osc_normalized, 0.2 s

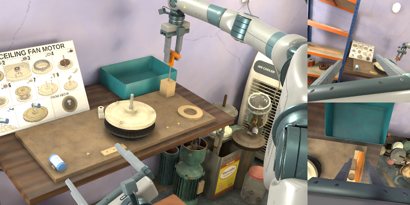R 582 -763 199, -1 0 -100, -54 -84 0, 50. L 502 201 307, 77 -63 -8, -55 -72 43, 128. Base. Camera 190 914 920, 23 -85 -48, -95 -31 10

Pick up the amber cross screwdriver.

[-0.001, 0.003, -0.162, 0.000, 0.000, 0.000, 0.22, 0.000, 0.000, 0.000, 0.000, 0.000, 0.000, -1.00, 0.000, 0.000, 0.000]
